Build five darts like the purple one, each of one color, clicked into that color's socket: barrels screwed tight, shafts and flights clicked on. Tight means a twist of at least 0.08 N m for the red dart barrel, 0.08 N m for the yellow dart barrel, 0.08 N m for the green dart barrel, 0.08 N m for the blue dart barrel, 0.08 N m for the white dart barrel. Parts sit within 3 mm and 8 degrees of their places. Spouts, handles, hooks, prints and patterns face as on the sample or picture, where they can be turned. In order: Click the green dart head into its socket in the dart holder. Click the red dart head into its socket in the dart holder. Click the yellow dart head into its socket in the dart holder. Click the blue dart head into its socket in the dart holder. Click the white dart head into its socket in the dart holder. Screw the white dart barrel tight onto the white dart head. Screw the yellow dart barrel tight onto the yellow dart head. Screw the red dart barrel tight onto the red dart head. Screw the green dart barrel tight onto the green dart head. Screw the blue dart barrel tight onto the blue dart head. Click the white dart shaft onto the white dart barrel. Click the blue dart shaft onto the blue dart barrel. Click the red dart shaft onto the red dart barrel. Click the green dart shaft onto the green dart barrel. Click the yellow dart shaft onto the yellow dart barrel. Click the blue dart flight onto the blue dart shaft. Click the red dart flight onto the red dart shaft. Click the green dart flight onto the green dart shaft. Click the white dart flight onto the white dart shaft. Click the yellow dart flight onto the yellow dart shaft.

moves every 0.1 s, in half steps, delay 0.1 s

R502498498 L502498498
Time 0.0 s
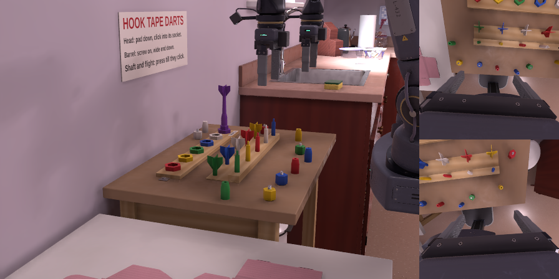C514 R574541626500600500538500592110e650463623 L535540556500600500538500593110e583462497

R502492498 L502494498
R502480498e500482500 L502480500e500482500
R502464500e498464500 L502462500e500464500
R502456500e498454500 L502454500e498454500
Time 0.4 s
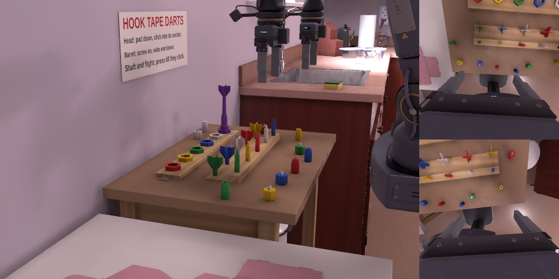C514 R574538626500600500538500592110e651461623 L535537556500600500538500593110e583461497

R502460500e498456500 L502462498e498456502
R502472498e498470500 L502474498e498470502
hold
hold
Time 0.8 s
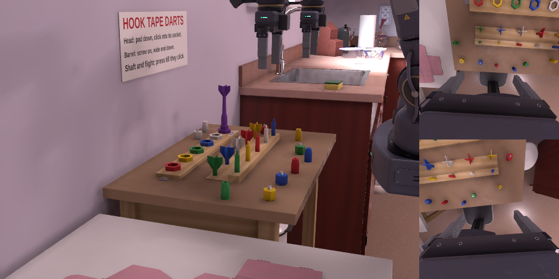C514 R575531626500600500538500593110e650452623 L535530556500600500538500593110e583452497

hold
hold
hold
B500500505
B500500517
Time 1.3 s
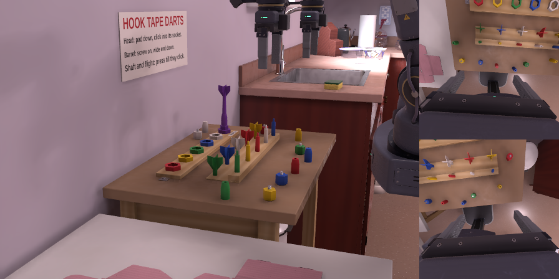C514 R574531626500600500538500593110e650453623 L535530556500600500537500593110e583452497

B501501532
B501502545
B501502555
B501502565
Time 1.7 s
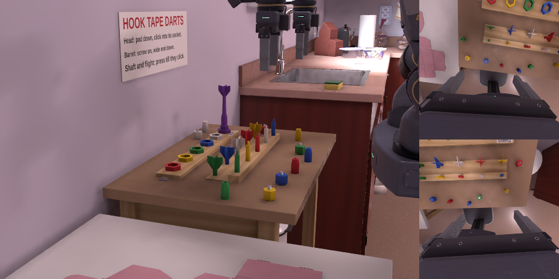C514 R563531616500600500526500597110e639453623 L533530541500600500526500597110e589452489

B501502570
B501502574
B501502577
B501502573
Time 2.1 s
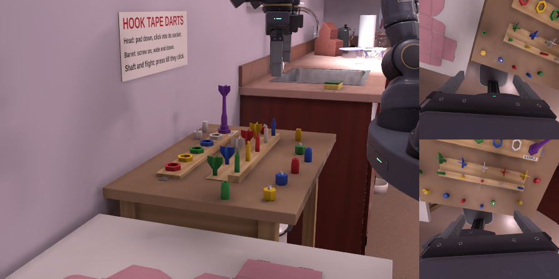C514 R548531596500600500504500600110e621453619 L535530516500600500504500600110e601452477

B501502565
B500502557
B500501547
B500501535
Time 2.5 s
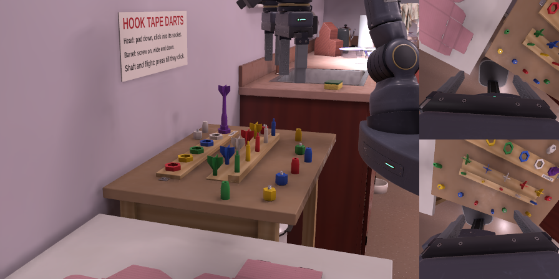C514 R540531579500600500488500599110e609453614 L540530498500600500488500599110e609452471

B501501522
hold
hold
hold
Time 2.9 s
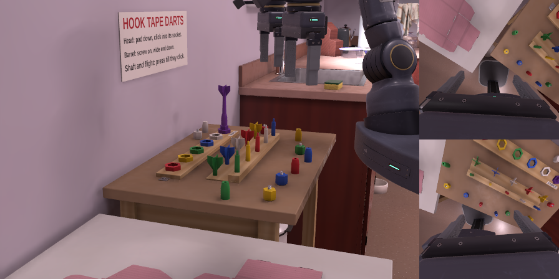C514 R538531573500600500483500599110e604453611 L542530492500600500483500598110e614452468

hold
hold
R507512505500502500460 L506500485
R514530512500506500460 L509500466
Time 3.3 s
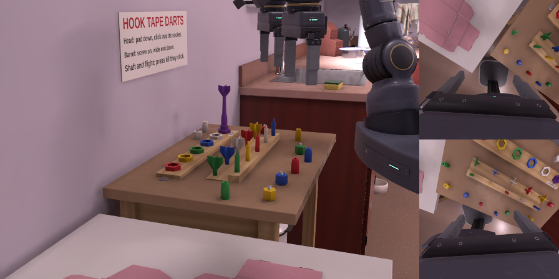C514 R538532574500600500483500599110e604453611 L542530492500600500483500599110e615452468

R524558524500512500460 L512498439
R532580537500516500500 L517496416
R545594549500518500460 L520498399
R552596558500518502460 L522500397
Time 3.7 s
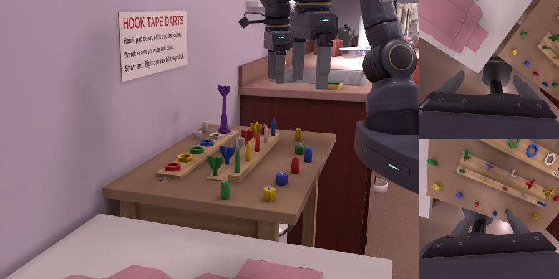C514 R545547581500600500494500600070e607453612 L545530476500600500483500599110e620452463

R559602565500520502500 L521500395
R560602567500520500500 L519498406
R557600566500520500500 L513498431
R557602566500520500500 L509500454
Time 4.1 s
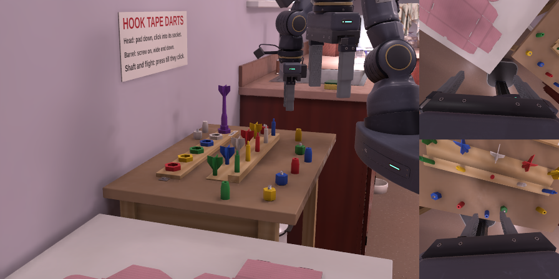C514 R557570595500600500509500600040e606453613 L548530456500600501483499599110e624452459

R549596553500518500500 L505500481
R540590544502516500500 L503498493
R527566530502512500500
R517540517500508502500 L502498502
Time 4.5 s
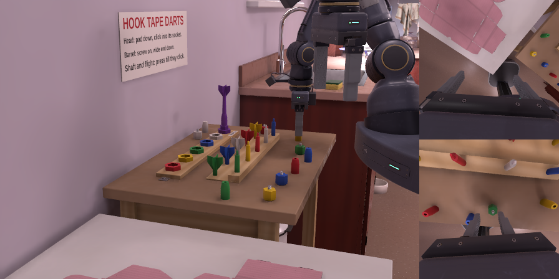C514 R565587604501600500519500598040e596456615 L549530453500600500483500599110e625452459

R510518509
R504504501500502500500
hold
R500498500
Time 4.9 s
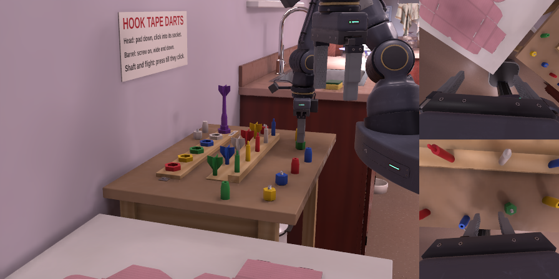C514 R566591605500600500522500597040e590458615 L549530453500600500483500598110e625452459

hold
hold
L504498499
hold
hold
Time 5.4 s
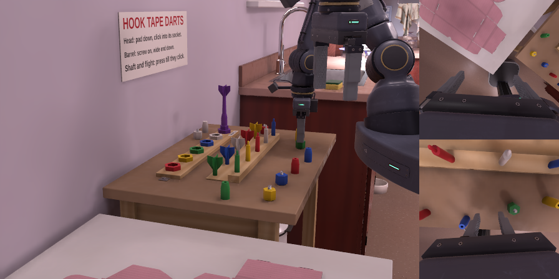C514 R566591606500600500522500597040e590458615 L549530453500600500483500598110e625452459

hold
R504498513500502500500
R509498531500506500500
R513500555500510502500
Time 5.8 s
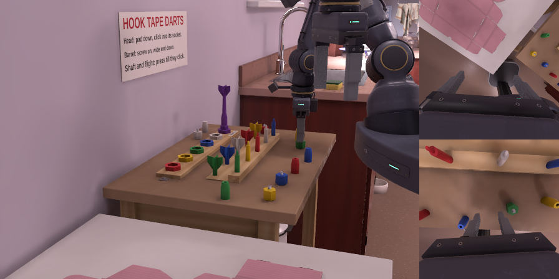C514 R567591609500600500524500597040e592458616 L549530453500600500483500598110e625452459

R515500568500512502500
R512500561500510500500
R509500541500506500500
R505498519
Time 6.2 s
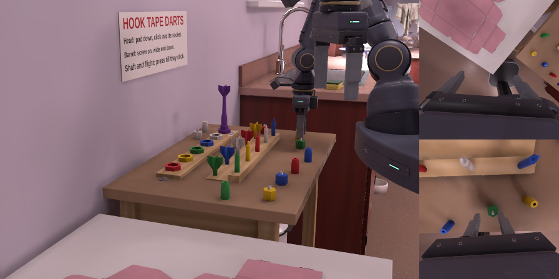C514 R569591620500600500530500595040e595459620 L549530453500600500483500598110e625452459

hold
hold
hold
R502514500
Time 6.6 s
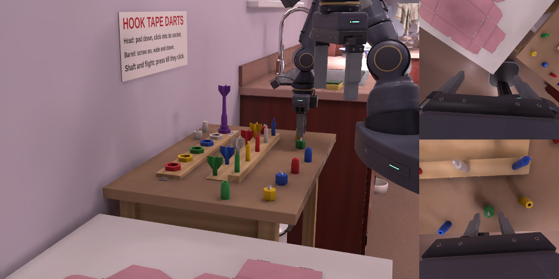C514 R569591621500600500531500595040e596459621 L549530453500600500483500598110e625452459

R502526500500498500500
R500530500
R502526500500498500460
R502516500
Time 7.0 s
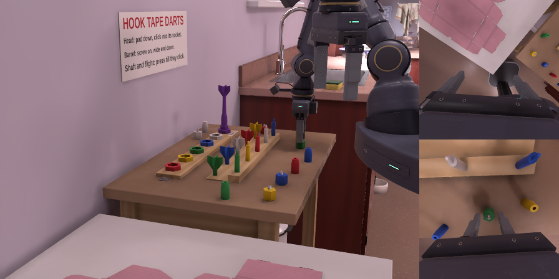C514 R569596621500600500530500595040e590461622 L549530453500600500483500598110e625452459

R502508500
hold
hold
R502500500
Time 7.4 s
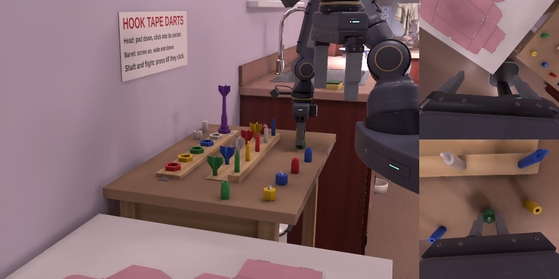C514 R569598621500600500530500596025e587463622 L549530453500600500483500598110e625452459

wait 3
R498480498
R489454498
R462422492502502500500
R430400483
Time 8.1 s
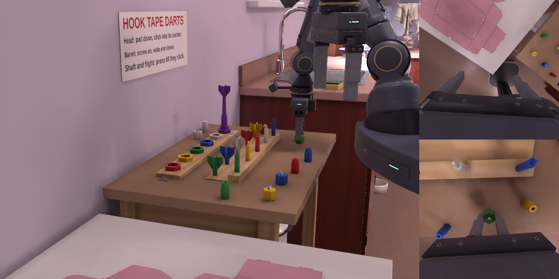C514 R565589621500600500530500595025e596458620 L549530453500600500483500598110e625452459

R403402475500502500500
R384420470498502500500
R371452468498502500500
R374488470500504500500
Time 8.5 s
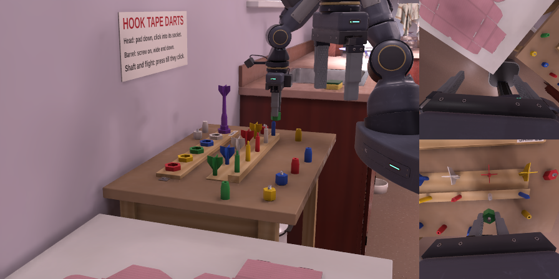C514 R542572615500600500532500595025e596457617 L549530453500600500483500598110e625452459

R374510470
R374522470e396552497
R378532471500502502500
R376540472498504502500
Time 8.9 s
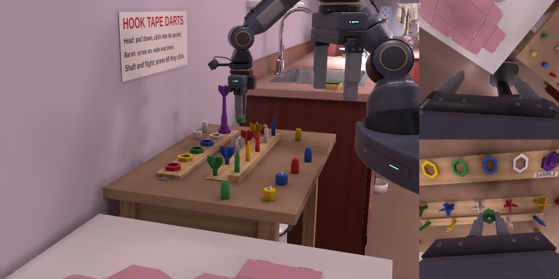C514 R518575609501600500533499594025e580464616 L549530453500600500483500599110e625452459

R378540471
R391532475500502502500
R418522481
R447514486
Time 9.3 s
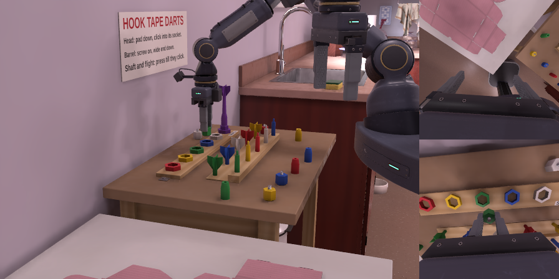C514 R493583604501600500535500594025e560479612 L549530453500600500483500598110e625452459

R477504494
R494500499
hold
hold
R502516502
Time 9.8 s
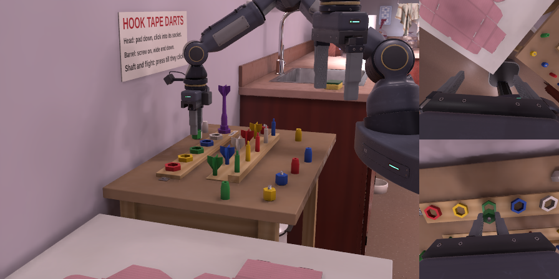C514 R488584603500600500535500594025e555484610 L549530453500600500483500598110e625452459

R504532501
R504534501
R502528500
R502522500
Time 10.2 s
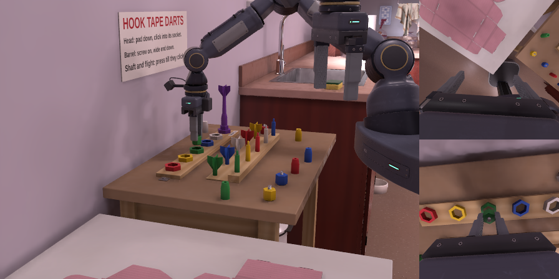C514 R488590603500600500535500594025e553487610 L549530453500600500483500598110e625452459

R502518500
R502520500
R502526502
R502532502
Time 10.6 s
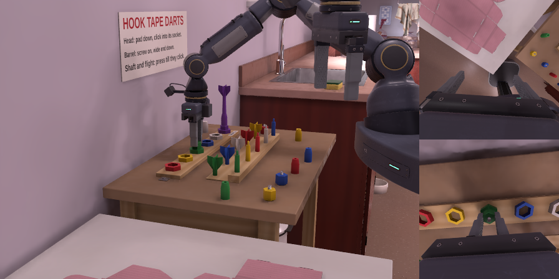C514 R488594602500600500535500594025e551489610 L549530453500600500483500598110e625452459

R502538502
R502532502
hold
hold
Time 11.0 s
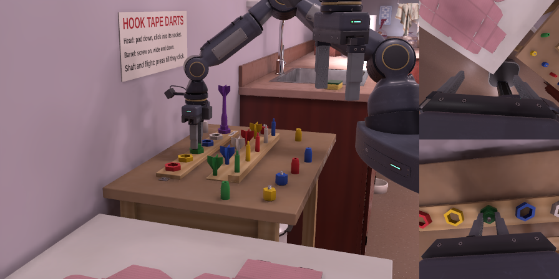C514 R488595602499600500535500594025e551490610 L549530453500600500483500599110e625452459

R502514502
R502498502
R502494502
hold
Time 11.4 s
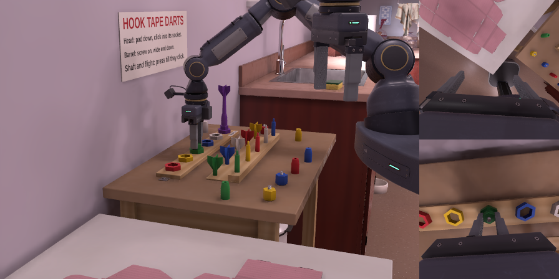C514 R488595602500600500535500594025e551490610 L549530453500600500483500598110e625452459

hold
hold
R502494502500502500515
hold
